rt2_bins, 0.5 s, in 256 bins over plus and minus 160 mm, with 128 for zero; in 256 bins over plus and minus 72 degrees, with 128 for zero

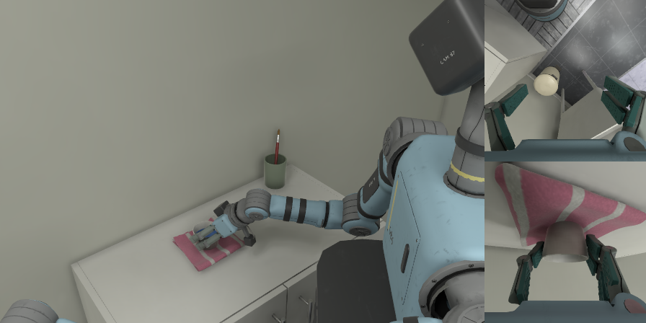R 483 -415 40, 64 -29 -71, 41 91 0, 69. L 552 212 191, 0 0 -100, 0 100 0, 120. Camera 246 520 871, 12 -84 -53, -99 -13 -2

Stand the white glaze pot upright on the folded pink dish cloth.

0 128 128 128 128 128 128 54 128 128 128 128 128 128 0
